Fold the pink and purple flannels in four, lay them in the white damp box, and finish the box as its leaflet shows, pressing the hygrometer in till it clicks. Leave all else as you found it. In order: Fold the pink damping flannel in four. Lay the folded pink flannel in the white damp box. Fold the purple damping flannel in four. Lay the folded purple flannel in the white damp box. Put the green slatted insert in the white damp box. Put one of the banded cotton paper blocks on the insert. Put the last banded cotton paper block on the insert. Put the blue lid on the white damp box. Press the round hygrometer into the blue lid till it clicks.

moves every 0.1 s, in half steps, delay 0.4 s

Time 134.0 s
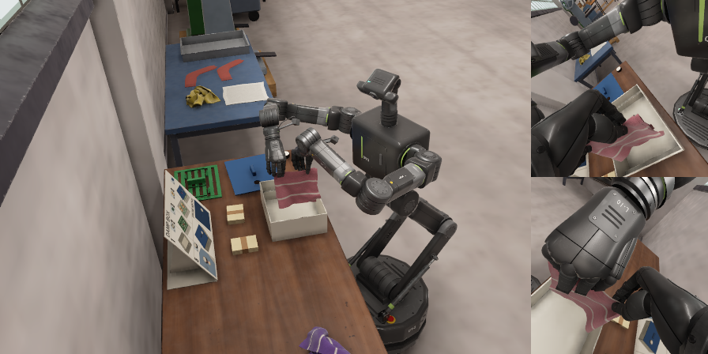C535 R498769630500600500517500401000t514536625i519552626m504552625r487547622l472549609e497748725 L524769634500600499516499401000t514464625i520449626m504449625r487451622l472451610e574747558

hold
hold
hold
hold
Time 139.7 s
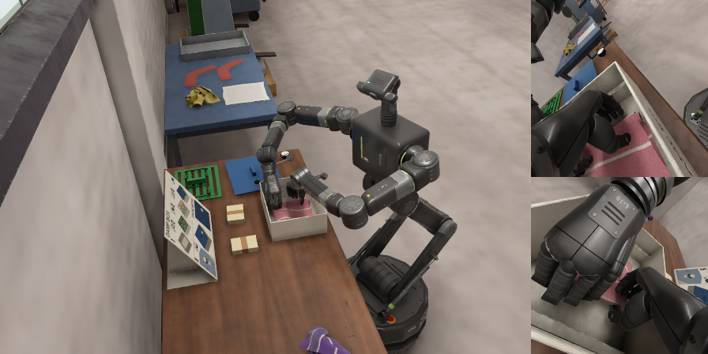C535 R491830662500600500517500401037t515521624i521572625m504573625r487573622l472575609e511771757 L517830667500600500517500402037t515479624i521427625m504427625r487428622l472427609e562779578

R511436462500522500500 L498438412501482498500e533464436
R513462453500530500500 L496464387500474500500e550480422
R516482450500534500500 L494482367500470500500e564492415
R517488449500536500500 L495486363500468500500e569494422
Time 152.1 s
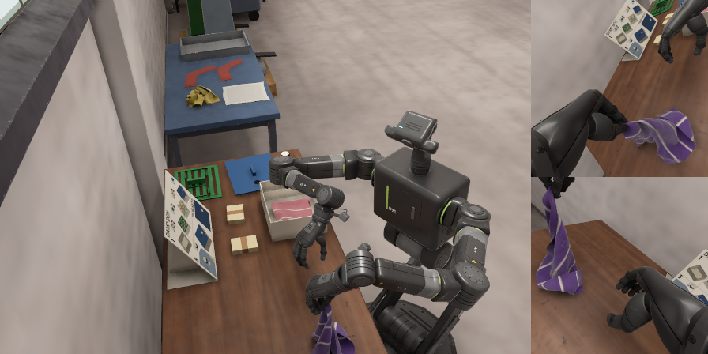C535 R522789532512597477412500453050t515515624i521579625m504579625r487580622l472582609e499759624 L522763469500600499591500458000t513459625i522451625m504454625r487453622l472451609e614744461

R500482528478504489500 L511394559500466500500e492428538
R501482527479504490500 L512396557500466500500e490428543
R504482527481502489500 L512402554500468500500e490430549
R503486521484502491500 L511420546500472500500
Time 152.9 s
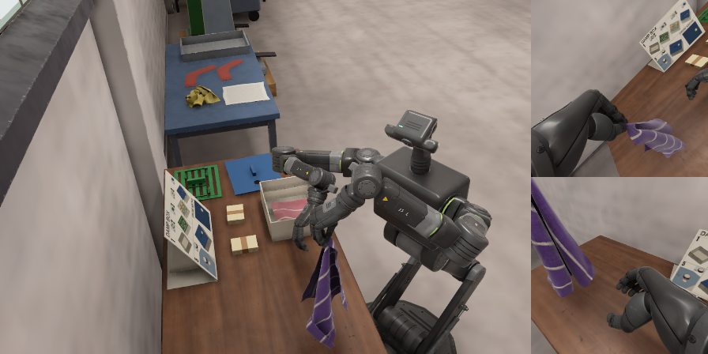C535 R523782542524584451410500457050t515515624i521579625m504579625r487580622l472582609e502763647 L526723490500600499600500499000t513459625i522451625m504454625r487453622l472451609e612719473

hold
L504496501
hold
hold
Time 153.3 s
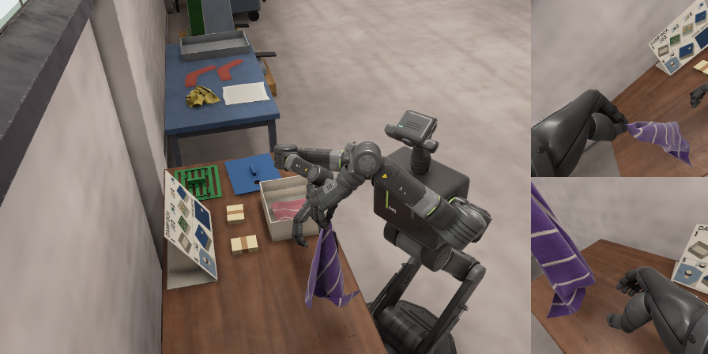C535 R522781545526580445409500458050t515515624i521579625m504579625r487580622l472582609e504764652 L527715495500600499600500509000t513459625i522451625m504454625r487453622l472451609e611713478

hold
hold
R504496498 L505500497
R505496497
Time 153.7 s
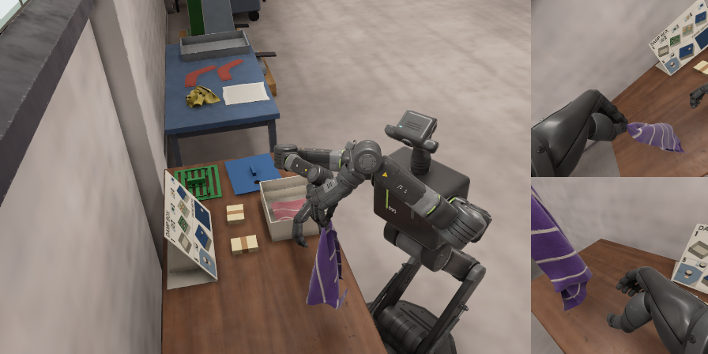C535 R522781545526580445409500458050t515515624i521579625m504579625r487580622l472582609e504764652 L527714495500600499600500509000t513459625i522451625m504454625r487453622l472451609e611712479

hold
hold
hold
hold
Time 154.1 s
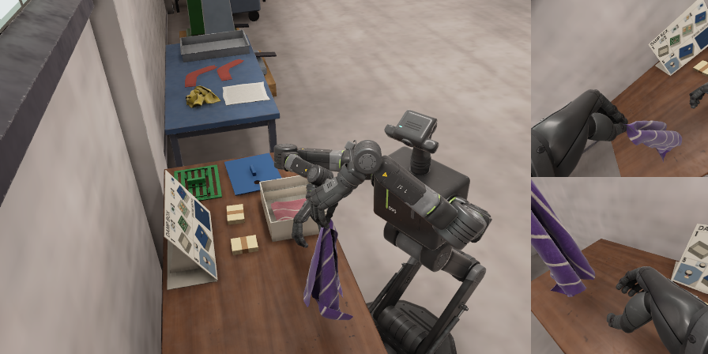C535 R523780544526580445409500458050t515515624i521579625m504579625r487580622l472582609e504764651 L527714494500600499600500509000t513459625i522451625m504454625r487453622l472451609e611713478

hold
hold
hold
hold
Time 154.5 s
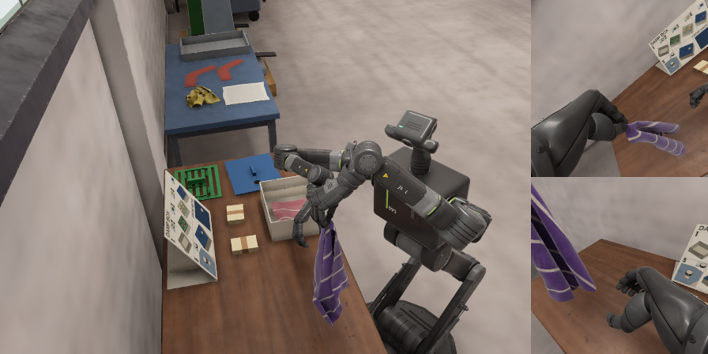C535 R523780544526580445409500458050t515515624i521579625m504579625r487580622l472582609e504764651 L527714494500600499600500509000t513459625i522451625m504454625r487453622l472451609e611713478

hold
hold
hold
hold
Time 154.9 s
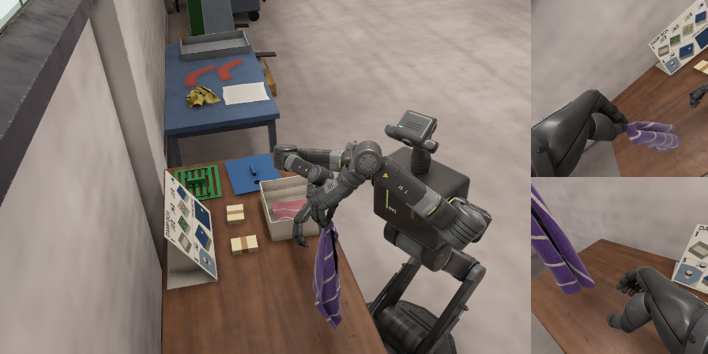C535 R523780544526580445409500458050t515515624i521579625m504579625r487580622l472582609e504764651 L527714494500600499600500509000t513459625i522451625m504454625r487453622l472451609e611713478

hold
hold
hold
hold
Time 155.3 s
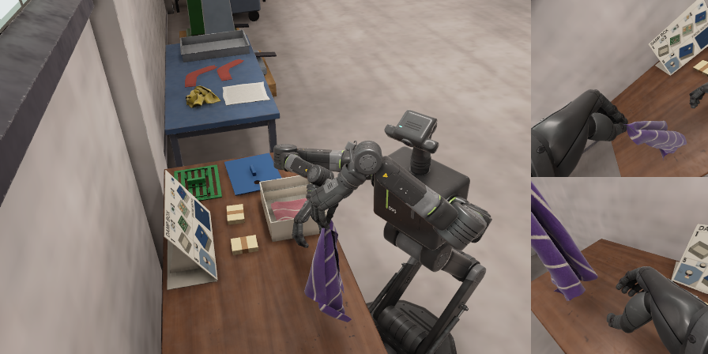C535 R523780544526580445409500458050t515515624i521579625m504579625r487580622l472582609e504764651 L527714494500600499600500509000t513459625i522451625m504454625r487453622l472451609e611713478

hold
hold
hold
hold
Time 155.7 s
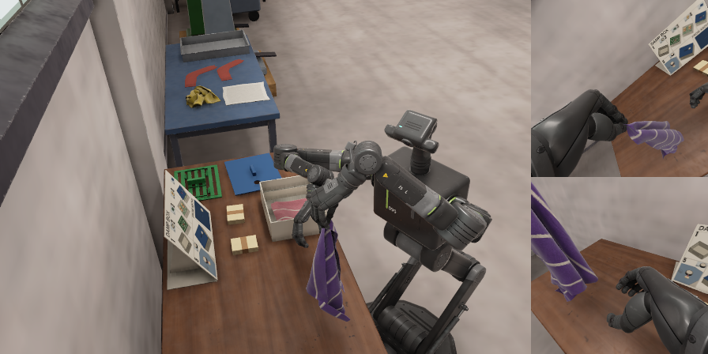C535 R523780544526580445409500458050t515515624i521579625m504579625r487580622l472582609e504764651 L527714494500600499600500509000t513459625i522451625m504454625r487453622l472451609e611713478

hold
hold
hold
hold
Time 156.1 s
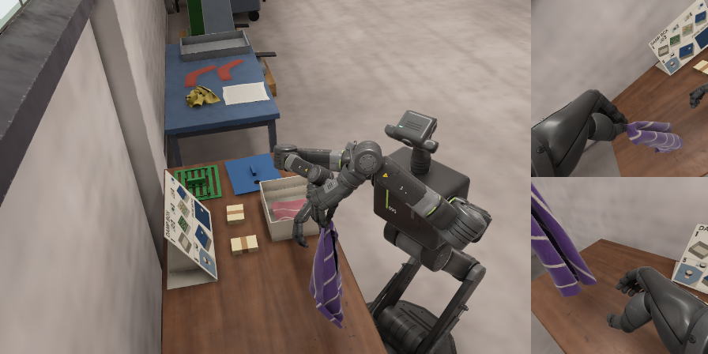C535 R523780544526580445409500458050t515515624i521579625m504579625r487580622l472582609e504764651 L527714494500600499600500509000t513459625i522451625m504454625r487453622l472451609e611713478

hold
hold
hold
hold
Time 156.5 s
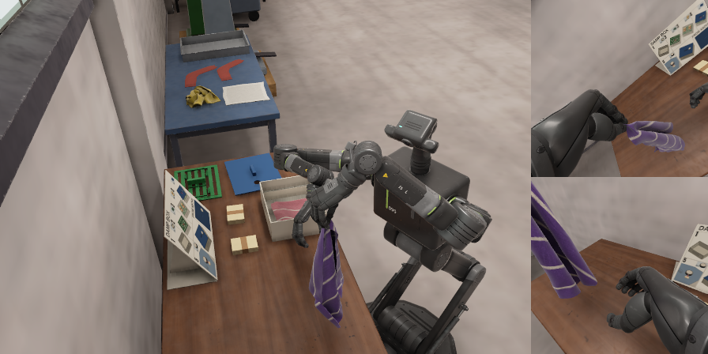C535 R523780544526580445409500458050t515515624i521579625m504579625r487580622l472582609e504764651 L527714494500600499600500509000t513459625i522451625m504454625r487453622l472451609e611713478

hold
hold
hold
hold
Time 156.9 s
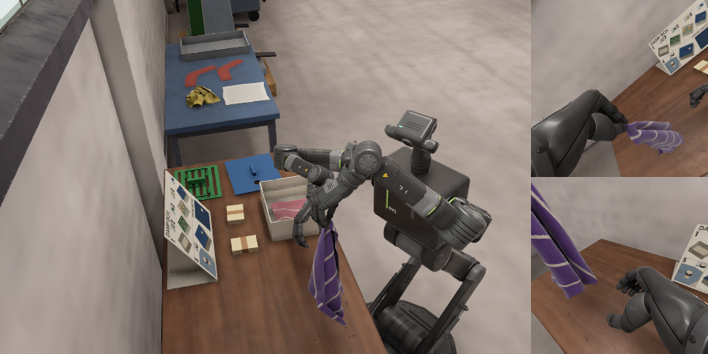C535 R523780544526580445409500458050t515515624i521579625m504579625r487580622l472582609e504764651 L527714494500600499600500509000t513459625i522451625m504454625r487453622l472451609e611713478

hold
hold
hold
hold
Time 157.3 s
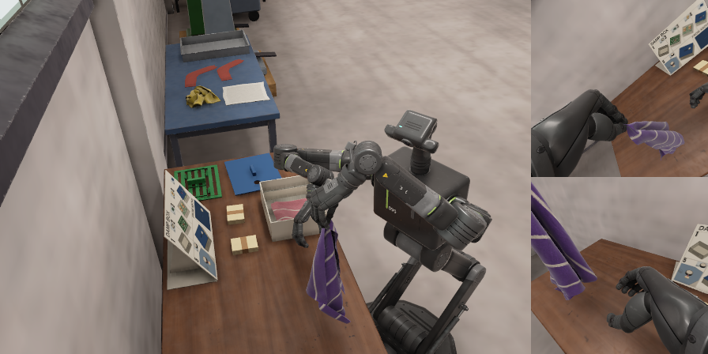C535 R523780544526580445409500458050t515515624i521579625m504579625r487580622l472582609e504764651 L527714494500600499600500509000t513459625i522451625m504454625r487453622l472451609e611713478

hold
hold
hold
hold
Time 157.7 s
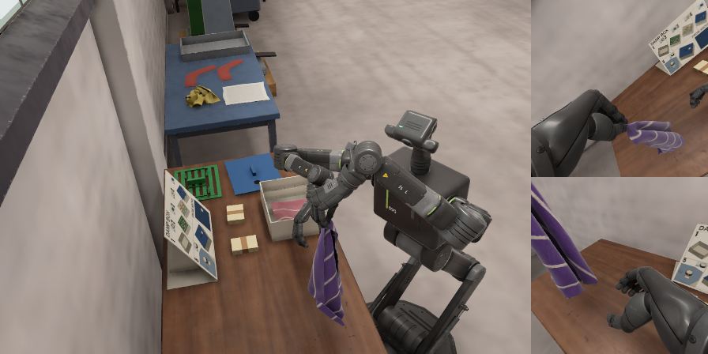C535 R523780544526580445409500458050t515515624i521579625m504579625r487580622l472582609e504764651 L527714494500600499600500509000t513459625i522451625m504454625r487453622l472451609e611713478

hold
hold
hold
hold
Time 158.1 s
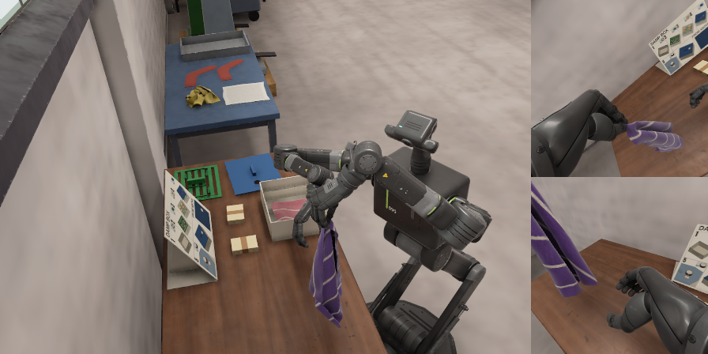C535 R523780544526580445409500458050t515515624i521579625m504579625r487580622l472582609e504764651 L527714494500600499600500509000t513459625i522451625m504454625r487453622l472451609e611713478

hold
hold
hold
hold
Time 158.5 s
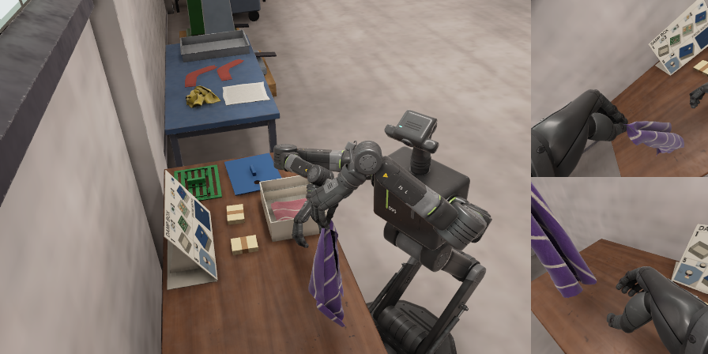C535 R523780544526580445409500458050t515515624i521579625m504579625r487580622l472582609e504764651 L527714494500600499600500509000t513459625i522451625m504454625r487453622l472451609e611713478

hold
hold
R496498505500496500500 L506498508500508500500
R487500510498492499500 L508500515500518500500
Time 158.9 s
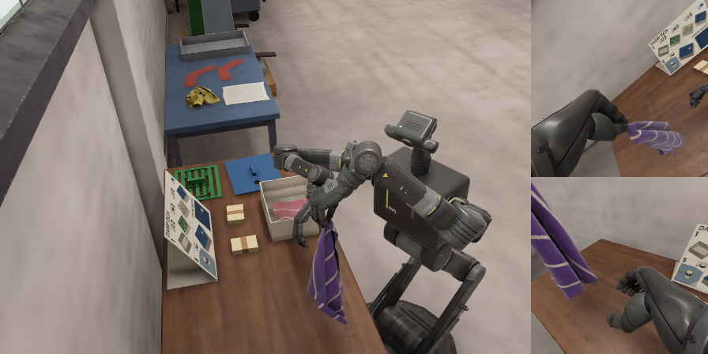C535 R523780544526580445409500458050t515515624i521579625m504579625r487580622l472582609e504764651 L527714494500600499600500509000t513459625i522451625m504454625r487453622l472451609e611713478

R477500515498486499500 L508500522500528500500
R473500517497484500500 L508502525502534501500
R470498517497482500500 L510502529502538501500
R470500517498482499500 L512502529500540500500
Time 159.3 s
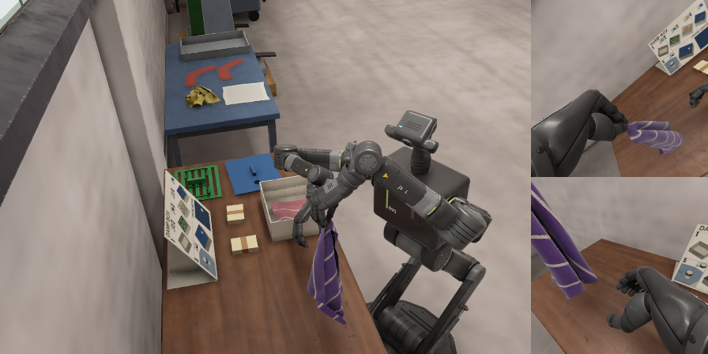C535 R522780545527580446410500456050t515515624i521579625m504579625r487580622l472582609e505764654 L527714495500600499600500505000t513459625i522451625m504454625r487453622l472451609e611713478

R470498517498482499500 L511502527500540500500
R470500520497482500500 L510502529500540500500
R470500520497484500500 L510502529501538498500e488506505
R470500517497484500500 L511502530501538498500
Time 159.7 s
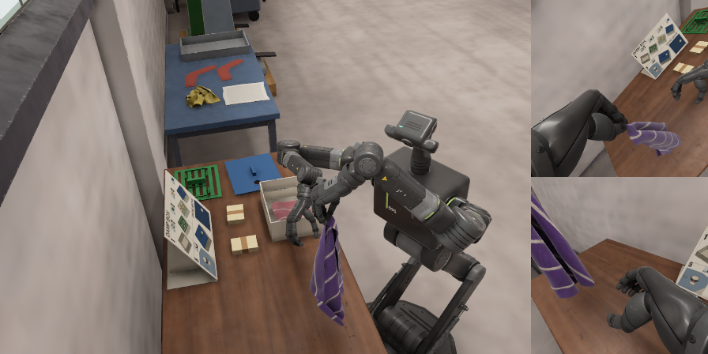C535 R517781547532579448415500447050t515515624i521579625m504579625r487580622l472582609e507765661 L528715500500600500599500485000t513459625i522451625m504454625r487453622l472451609e610715477

R470498517498482499500 L512500529500538500500
R470500517498482499500 L511502527502540501500
R474500515498484499500 L511502527502538501500
R478502513498484499500 L510502529500538500500
